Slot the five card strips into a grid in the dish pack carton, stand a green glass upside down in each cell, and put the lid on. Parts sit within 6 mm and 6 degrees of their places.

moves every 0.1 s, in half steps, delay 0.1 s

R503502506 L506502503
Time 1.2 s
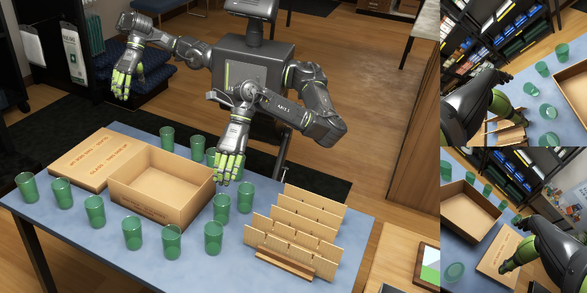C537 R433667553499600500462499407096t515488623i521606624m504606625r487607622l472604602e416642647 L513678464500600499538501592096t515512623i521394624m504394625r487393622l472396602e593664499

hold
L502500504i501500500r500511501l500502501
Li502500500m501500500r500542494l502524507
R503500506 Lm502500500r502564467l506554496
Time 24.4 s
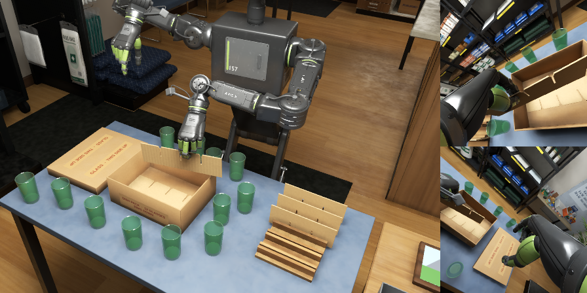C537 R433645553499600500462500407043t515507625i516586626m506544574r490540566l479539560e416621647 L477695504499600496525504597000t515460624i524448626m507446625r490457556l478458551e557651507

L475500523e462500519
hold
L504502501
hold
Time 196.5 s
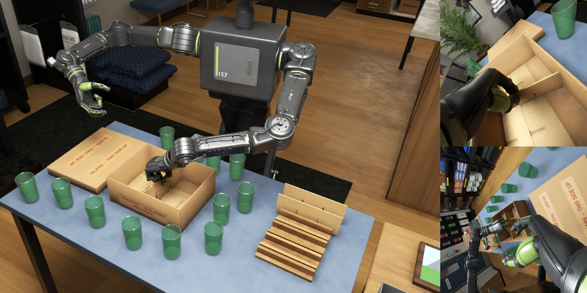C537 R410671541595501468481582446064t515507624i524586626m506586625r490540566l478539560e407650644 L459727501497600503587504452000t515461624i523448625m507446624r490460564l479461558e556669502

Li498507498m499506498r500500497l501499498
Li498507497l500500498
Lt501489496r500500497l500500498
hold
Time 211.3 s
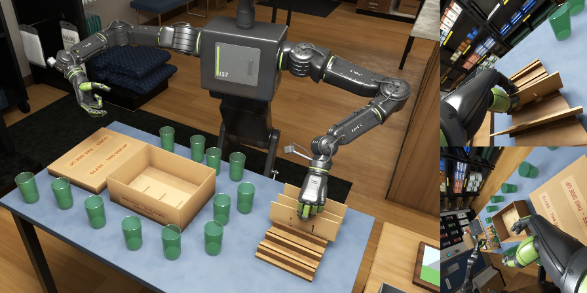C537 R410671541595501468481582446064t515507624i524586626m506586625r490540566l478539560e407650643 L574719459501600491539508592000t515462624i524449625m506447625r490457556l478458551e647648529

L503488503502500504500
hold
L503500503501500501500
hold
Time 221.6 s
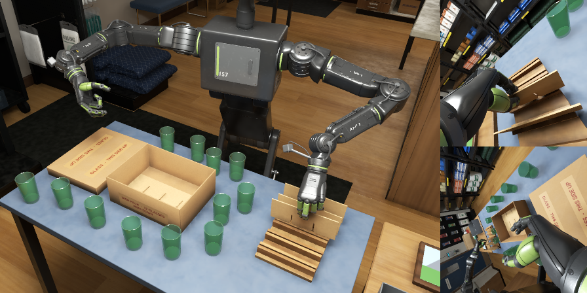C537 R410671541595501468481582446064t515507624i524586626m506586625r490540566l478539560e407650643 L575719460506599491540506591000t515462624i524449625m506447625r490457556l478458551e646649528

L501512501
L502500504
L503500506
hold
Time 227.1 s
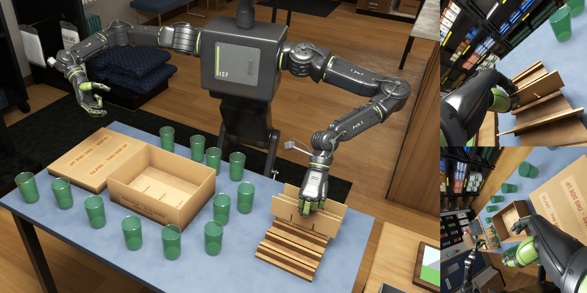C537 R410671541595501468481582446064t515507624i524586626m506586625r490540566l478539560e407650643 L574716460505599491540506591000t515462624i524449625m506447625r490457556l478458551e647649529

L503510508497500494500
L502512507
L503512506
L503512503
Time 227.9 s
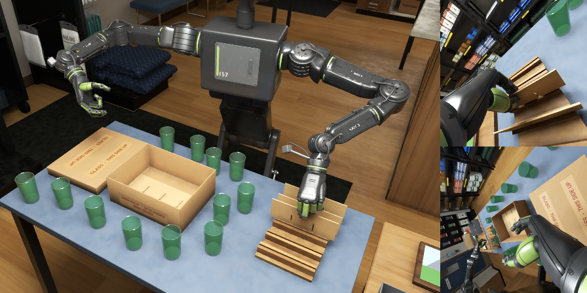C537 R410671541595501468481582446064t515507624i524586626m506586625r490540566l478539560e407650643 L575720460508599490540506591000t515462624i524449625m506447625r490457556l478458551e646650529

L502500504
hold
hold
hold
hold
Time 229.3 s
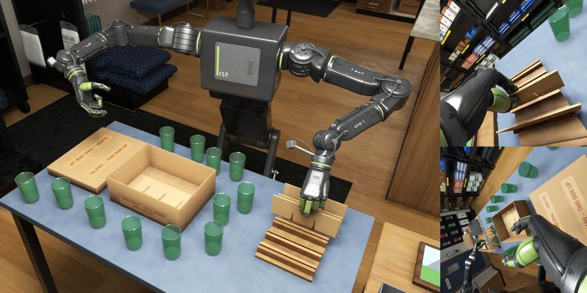C537 R410671541595501468481582446064t515507624i524586626m506586625r490540566l478539560e407650643 L575715460502600493540505591000t515462624i524449625m506447625r490457556l478458551e648648531

hold
hold
L500504503497500497500
L500506503496500496500
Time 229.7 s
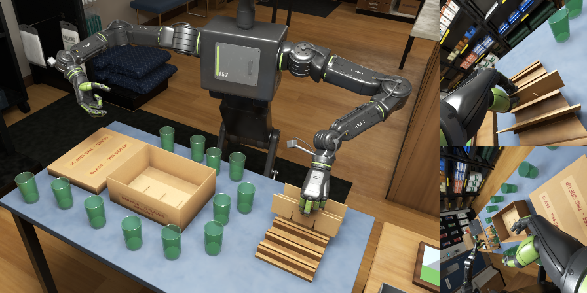C537 R410671541595501468481582446064t515507624i524586626m506586625r490540566l478539560e407650643 L575715460502600493540505591000t515462624i524449625m506447625r490457556l478458551e648648530

L499510501494500494500
L497512500493500493500
L497510503494500494500
L500506503494500497500
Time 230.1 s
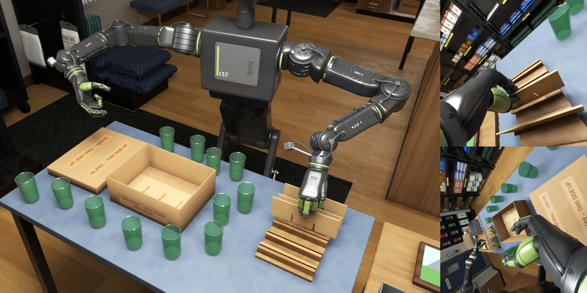C537 R410671541595501468481582446064t515507624i524586626m506586625r490540566l478539560e407650643 L574717459507599489541508591000t515462624i524449625m506447625r490457556l478458551e647649529

L500504503496500499500
hold
hold
hold
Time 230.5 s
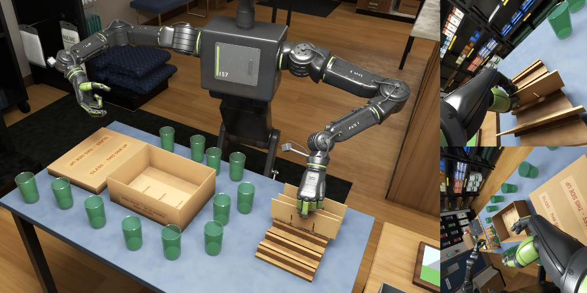C537 R410671541595501468481582446064t515507624i524586626m506586625r490540566l478539560e407650643 L574717459508599487541509591000t515462624i524449625m506447625r490457556l478458551e647650529

hold
L503506503
L503510503
L503512503
L501512501
L501514501
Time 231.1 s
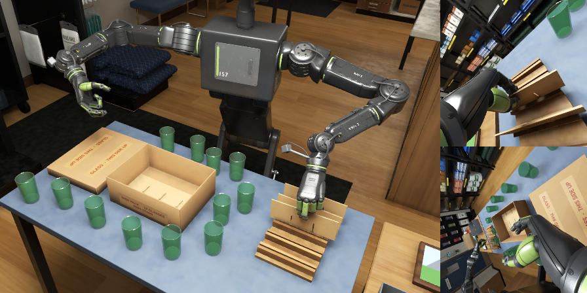C537 R410671541595501468481582446064t515507624i524586626m506586625r490540566l478539560e407650643 L574719459507599487541509591000t515462624i524449625m506447625r490457556l478458551e646650529

L502514504
L502512504
L503512503
L504514501501500501500
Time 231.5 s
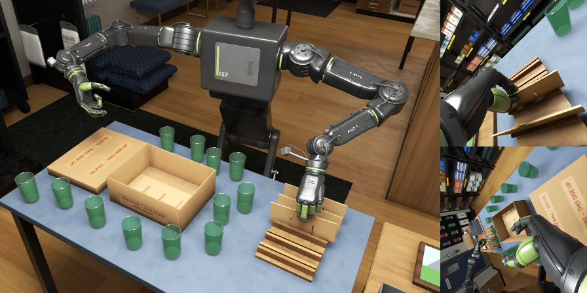C537 R410671541595501468481582446064t515507624i524586626m506586625r490540566l478539560e407650643 L574721459507599487541509591000t515462624i524449625m506447625r490457556l478458551e646651528

L504514501502500504500
L504514504503500506500
L506512503503500506500
L504512501502500504500
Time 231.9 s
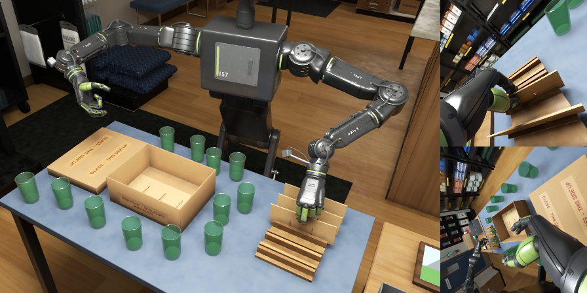C537 R410671541595501468481582446064t515507624i524586626m506586625r490540566l478539560e407650643 L574724459505599488541509591000t515462624i524449625m506447625r490457556l478458551e646652528

L503512503502500504500
L503510503
L503506503501498501500
hold
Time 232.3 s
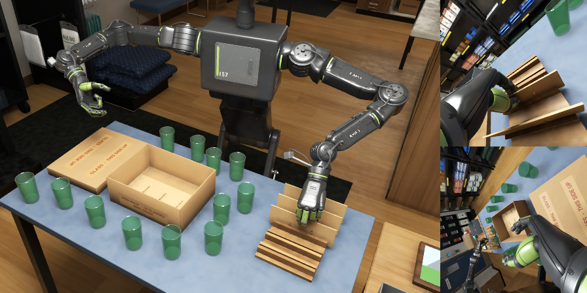C537 R410671541595501468481582446064t515507624i524586626m506586625r490540566l478539560e407650643 L575726459502599490540508591000t515462624i524449625m506447625r490457556l478458551e646652529

L502504504
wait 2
Lt501495499i499503499m500503499
Lt501500500i500501500m500501500
Lt500502500i500498500m500498500
Lt500504500i500495500m500496500
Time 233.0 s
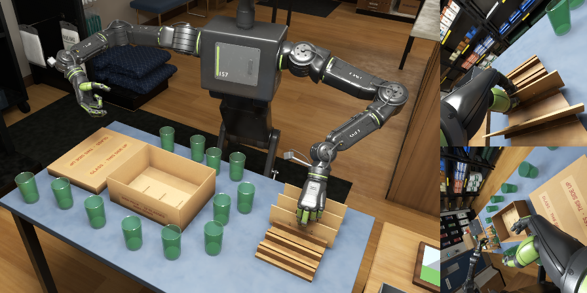C537 R410671541595501468481582446064t515507624i524586626m506586625r490540566l478539560e407650643 L575726459502600490540508591001t514463624i524448626m506446625r490457556l478458551e646652528

Lt500509500i501487501m500489500r500501502l500501501
Lt501509500i500487500r500502506l500501504
Lt501504500i500492499r500501504l500501503
Lr500503504l501501505
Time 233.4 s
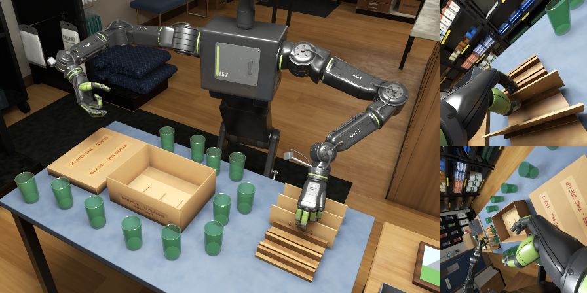C537 R410671541595501468481582446064t515507624i524586626m506586625r490540566l478539560e407650643 L575726459502600490540508591021t515472624i524436625m506436625r490459560l478460554e646652528

Lt500499500r500501505
Ll500500503
Ll500500502
Lr500500502
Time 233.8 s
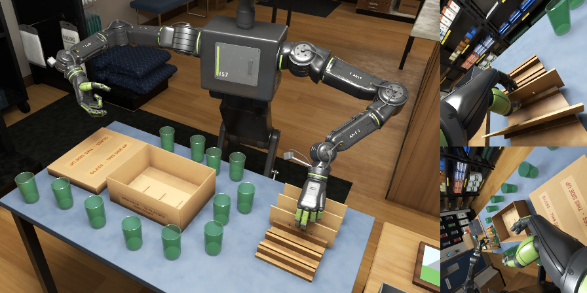C537 R410671541595501468481582446064t515507624i524586626m506586625r490540566l478539560e407650643 L575726459502600490540508591020t515471624i524436625m506436625r490460565l478460558e646652528

L503500503
L503496503l501500501
L502482504
L502460504l500501501
L503444503
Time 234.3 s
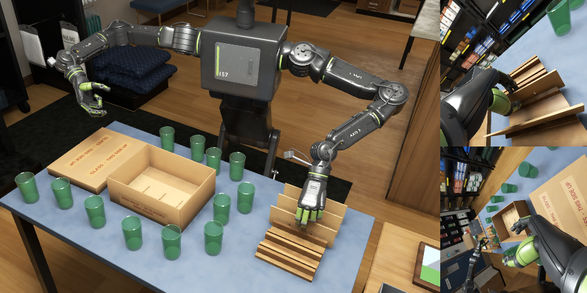C537 R410671541595501468481582446064t515507624i524586626m506586625r490540566l478539560e407650643 L575723459502600490540508591020t515471624i524436625m506435625r490460566l479460559e647650529

L501438501
L502444504
L500456503
R503500503 L503474503
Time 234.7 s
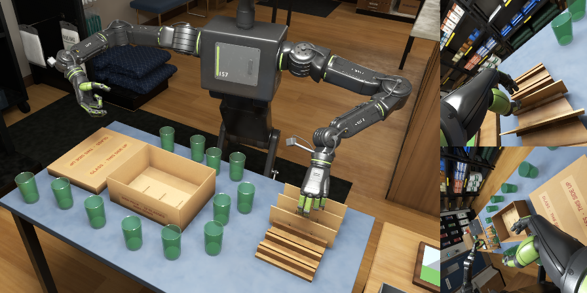C537 R410671541595501468481582446064t515507624i524586626m506586625r490540566l478539560e407650643 L575711459502599490540508591020t515471624i524436625m506435625r490460566l478461560e648647531

L503490503
hold
hold
Rt505502501i500504499m500501500
Rt529517499i501518497m500511501r500499505l501500501
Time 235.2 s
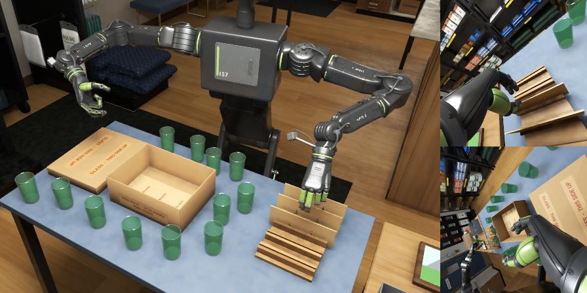C537 R410671541595501468481582446064t515507624i524586626m506586625r490540566l478539560e407650643 L575707459502600490540508591020t515471624i524436625m506435625r490460566l478461560e649646532

Rt551542487i501531491m499533498r498509535l500501516
Rt550564469i502546478m499554486r494551554l492522540
Rt521573456i501533481m498549481r493595532l482563537
Rt491559460i502524481m499529483r493595496l481578511
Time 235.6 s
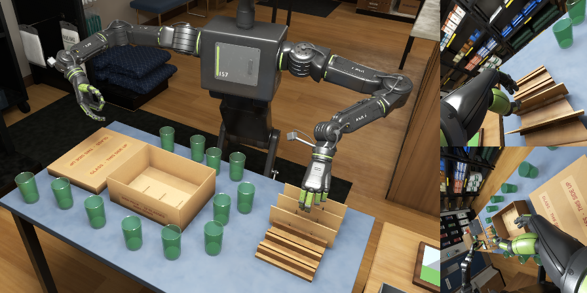C537 R410671541595501468481582446060t566544614i525618617m506619624r488549603l479540579e407650643 L575707459502600490540508591020t515471624i524436625m506435625r490460566l478461560e649647532

Rt483534477m499511491r498557476l486558489
Rt489512492i501505496m500502498l495523487
Rt495497506i501494506m500480512r501495504
Rt492488514i502483515m500423515r504446522l503478512
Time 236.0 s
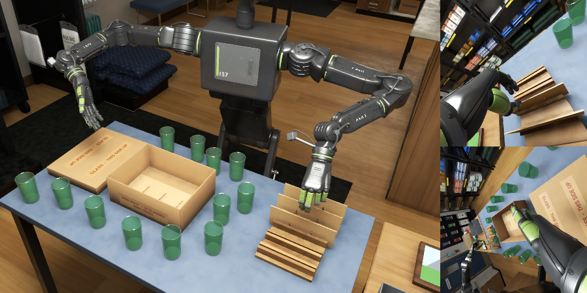C537 R410671541595501468481582446029t559602575i527642599m505648608r482643599l458617591e407650643 L575707459502600490540508591020t515471624i524436625m506435625r490460566l478461560e649647532

Rt484482517i502476518m501396478r507403499l514436506
Rt477481512i502480513m501419444r507408456l519423474
Rt482490506i501487507m501466444r501449442l513445456
Rt490495502i500491504r500488462l507483461
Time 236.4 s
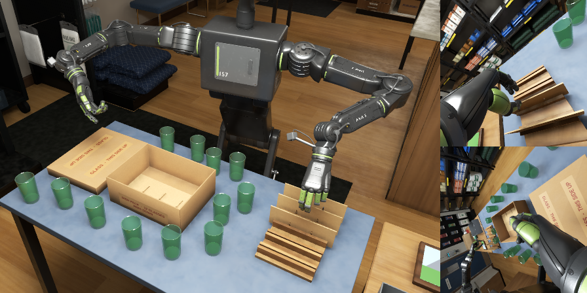C537 R410671541595501468481582446000t539583594i529617618m506540580r488539585l473542584e407650643 L575707459502600490540508591020t515471624i524436625m506435625r490460566l478461560e649647532

Rt498497501i499494503m500501492r501500489l503500482
Rr501501494l501501493
R513504498500496508500t500498500
R527512487501490520500l500500498
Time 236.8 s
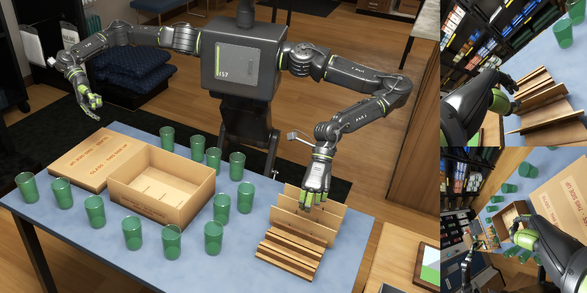C537 R410672541595501468480582446000t534579595i529610621m506540564r490537561l478537556e406649643 L575707459502600490540508591020t515471624i524436625m506435625r490460566l478461560e649647532

R545522473501480534500t500499500
R565530460501472548500t499500500
R578536453502468557500
R582538454503466558500
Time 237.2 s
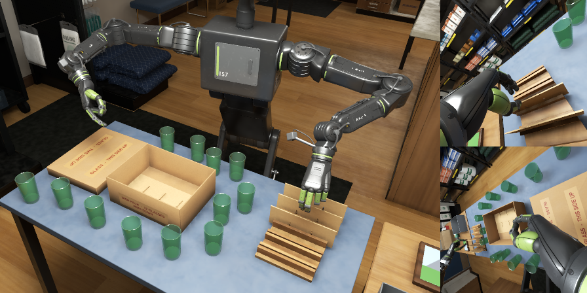C537 R419677535595525481469576443000t533578595i529610621m506540564r490538559l478537554e404646637 L575707459502600490540508591020t515471624i524436625m506435625r490460566l478461560e649647532

R582538454502466559500
R582540454502466559500e477436373
R584542455503466561500
R584540455503466561500
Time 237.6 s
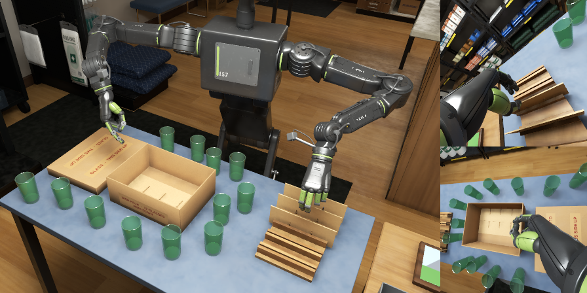C537 R438689524572569508453557432000t532578595i529610621m506540564r490538559l478537554e398633613 L575707459502600490540508591020t515471624i524436625m506435625r490460566l478461560e649647532

R587544455502466559500
R588546454502466559500e547432308
R578540461501470554500
R560530472500478541500
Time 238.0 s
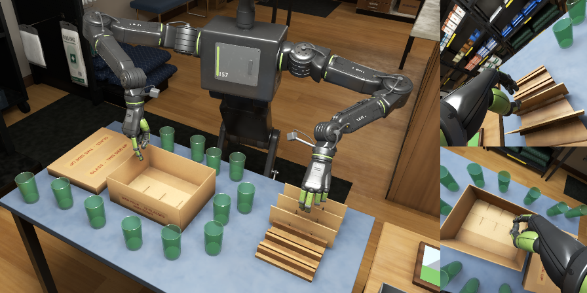C537 R454699514531592523451536420000t532578595i529610621m506540564r490538559l478537554e406619578 L575707459502600490540508591020t515471624i524436625m506435625r490460566l478461560e649647532

R539520485499486524500
R514510497499494510500
hold
hold
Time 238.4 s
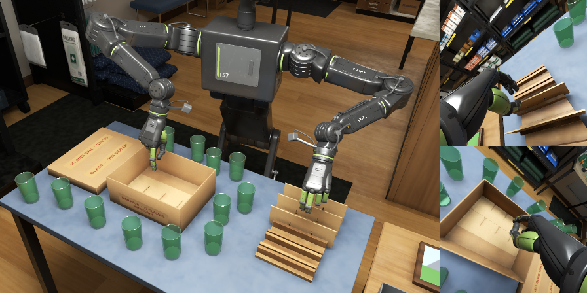C537 R461703510514596525454528416000t532578595i529610621m506540564r490538559l478537554e411617568 L575707459502600490540508591020t515471624i524436625m506435625r490460566l478461560e649647532

hold
R505506510
R512512517
R512520522503502500500
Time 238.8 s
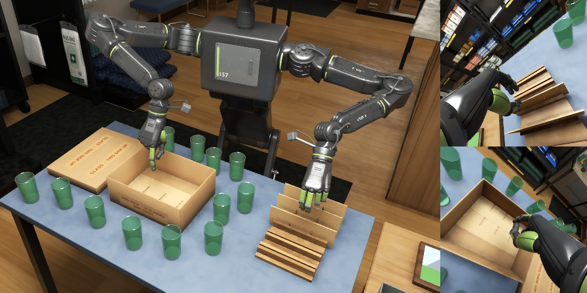C537 R461703511514596525454528416000t532578595i529610622m506540564r490538559l478537554e411618568 L575707459502600490540508591020t515471624i524436625m506435625r490460566l478461560e649647532

R513528524
R508538518e504536476
R502544510e502548477
R499546504e505546477
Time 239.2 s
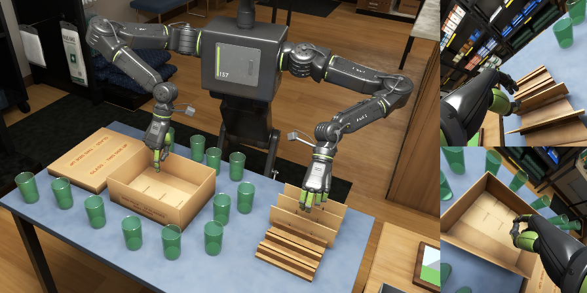C537 R463710515514596526453529417000t532578595i529610622m506540564r490538559l478537554e411623566 L575707459502600490540508591020t515471624i524436625m506435625r490460566l478461560e649646532

R499546504
R500546506
R500546506
R499546504
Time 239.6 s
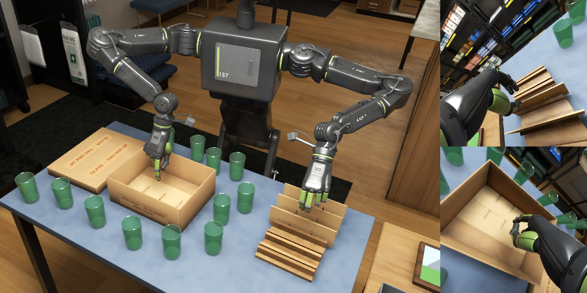C537 R463719515515596526453530417000t532578595i529610621m506540564r490538559l478537554e411629564 L575707459502600490540508591020t515471624i524436625m506435625r490460566l478461560e649647532

R499546504e509542481
R500546506e505552486 Le484506474
R500544506e505548486
R499536504
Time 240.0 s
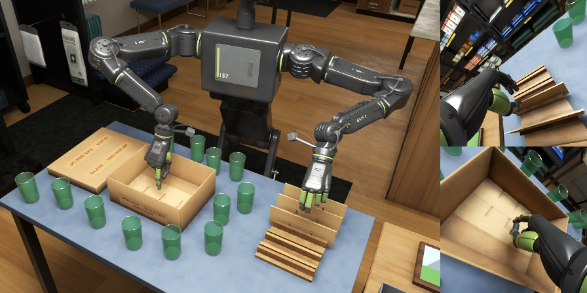C537 R463729515515595526453530417000t532578595i529610622m506540564r490538559l478537554e411639562 L575707459502600490540508591020t515471624i524436625m506435625r490460566l478461560e649646532

R499528504
R500514506
hold
hold
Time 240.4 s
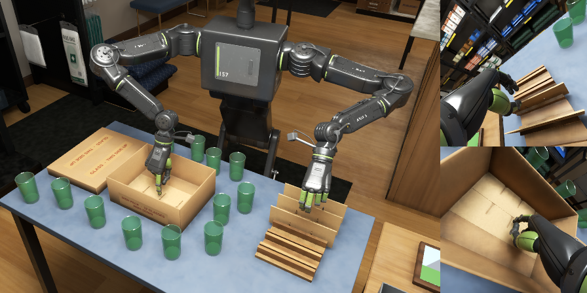C537 R463734515515596526453530417000t532578595i529610622m506540564r490538559l478537554e411641562 L575708459502600490540508591020t515471624i524436625m506435625r490460566l478461560e649646532

hold
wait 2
R497502506
hold
R497502506
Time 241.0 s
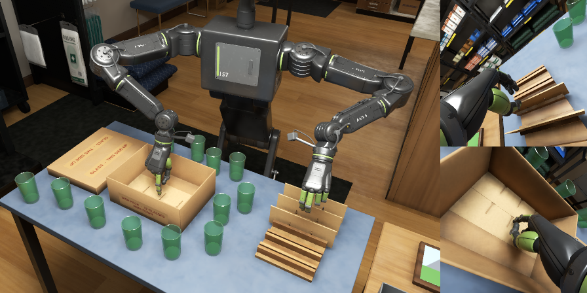C537 R463734515515596525453530417000t532578595i529610622m506540564r490538559l478537554e411641562 L575707459502600490540508591020t515471624i524436625m506435625r490460566l478461560e649646532

hold
hold
R500504503
R500504500
R498504496
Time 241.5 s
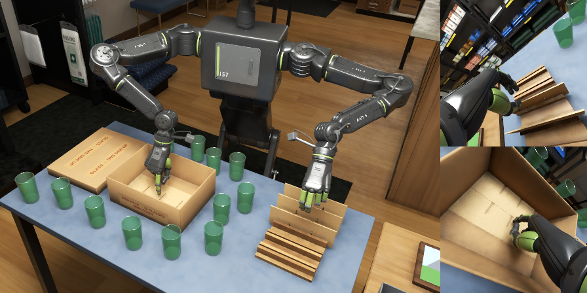C537 R463734515515596525453529417000t532578595i529610621m506540564r490538559l478537554e411641562 L575707459502600490540508591020t515471624i524436625m506435625r490460566l478461560e649646532

R498506493
R500508494
R500508494
R498508496
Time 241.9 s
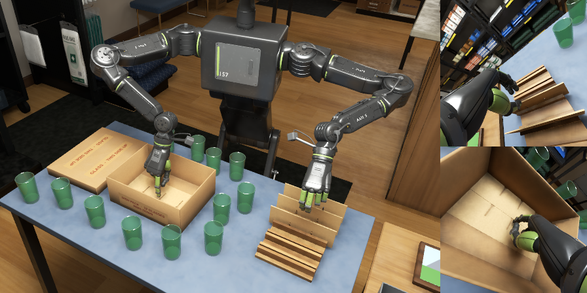C537 R463735513515596526453530417000t532578595i529610622m506540564r490538559l478537554e412642561 L575707459502600490540508591020t515471624i524436625m506435625r490460566l478461560e649646532

R499508501
R499508504
hold
R500504506
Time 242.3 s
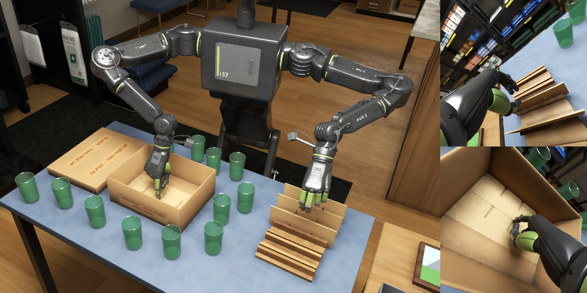C537 R463736511515596526453530417000t532578595i529610622m506540564r490538559l478537554e412642560 L575707459502600490540508591020t515471624i524436625m506435625r490460566l478461560e649646532

hold
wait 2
R499504504
R499506504
R500506506
